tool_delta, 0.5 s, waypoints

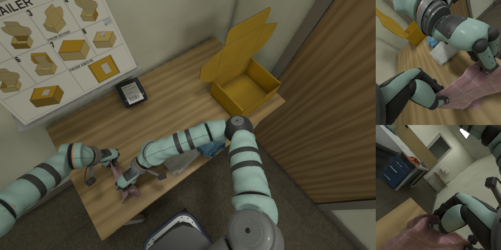R -212 761 92, -29 93 -21, -76 -36 -54, 1, tips 13 27 105, 18 40 105, 5 40 106. L -268 754 182, -17 97 -16, -71 -23 -66, 1, tips 14 -25 105, 21 -37 104, 4 -40 105. Base. Camera 897, 3 91 42, 100 -3 0

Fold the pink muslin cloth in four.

R500547479505500500499t502517494i499490496m500494497 L495544472502500500499t501483495i495507497m499503498 B500500500
